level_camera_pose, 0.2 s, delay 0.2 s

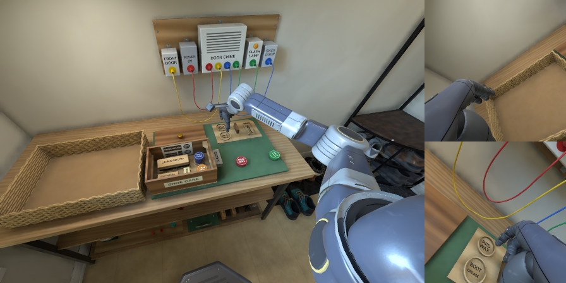R 57 487 586, 2 100 4, -26 -3 97, 48, tips 15 4 124, 14 89 125, 6 43 74, -10 40 66, -21 39 59. L -497 232 224, 0 100 0, 29 0 -96, 96, tips 15 12 123, 21 -106 124, 4 -106 125, -13 -107 122, -28 -104 102. Base. Head -17 46. Camera 606, 0 72 69, 100 0 0
R514622396502600504474497597048t500500500i500500500m500500500r500500500l500500500 L376558306500600500529500404096t500500500i500500500m500500500r500500500l500500500 B500500500 E500500

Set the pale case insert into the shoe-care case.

R530629410500600500477500597047l500500499
